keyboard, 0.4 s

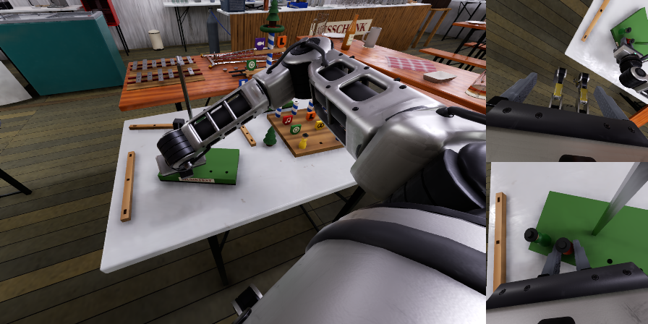R -179 403 380, -25 81 53, 91 0 42, 24. L -306 96 120, 0 100 0, 79 0 61, 110. Base. Head -38 45. Camera 451, 0 71 71, 100 0 0

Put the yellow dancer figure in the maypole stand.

R> d1 f1 z11
